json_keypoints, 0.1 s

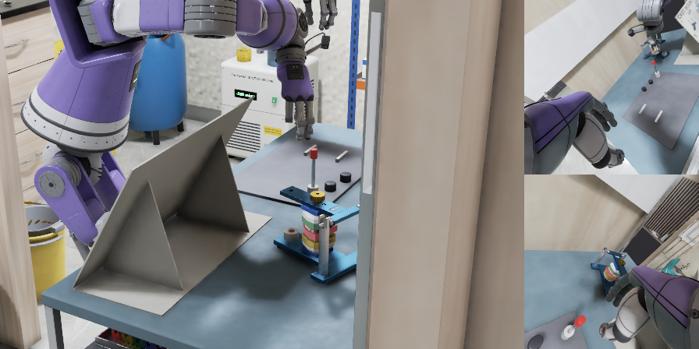R 464 -203 176, 0 -1 -100, 27 -96 1, 36, tips 14 21 124, 24 72 125, 6 73 125, -10 40 66. L 448 266 292, 0 0 -100, -71 71 0, 39, tips 15 -20 124, 24 -73 125, 7 -74 126, -10 -41 66. Base. Camera 647 -1857 798, -15 90 -40, 99 16 0
{"right": {"points": [463.3, -201.9, 296.3, 456.4, -175.8, 176.0, 471.3, -230.1, 176.5], "thumb": [14.4, 21.0, 124.0], "index": [23.8, 72.1, 125.1], "middle": [6.2, 72.5, 125.5], "ring": [-9.8, 40.2, 65.7]}, "left": {"points": [447.9, 265.9, 412.3, 427.3, 286.6, 292.3, 468.8, 245.1, 292.4], "thumb": [14.9, -19.7, 124.1], "index": [23.9, -73.2, 125.3], "middle": [6.6, -73.7, 125.6], "ring": [-10.1, -40.8, 65.7]}, "base": [0.0, 0.0, 0.000]}

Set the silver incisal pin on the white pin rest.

{"right": {"points": [460.2, -190.6, 295.6, 452.7, -163.4, 175.6, 468.4, -217.7, 175.6], "thumb": [13.7, 21.4, 124.0], "ring": [-9.7, 40.2, 65.8]}, "left": {"points": [447.8, 265.4, 412.0, 427.1, 286.2, 292.0, 468.7, 244.6, 292.1], "index": [24.0, -73.9, 125.1], "middle": [6.1, -74.2, 125.8], "ring": [-10.1, -40.8, 65.8]}}
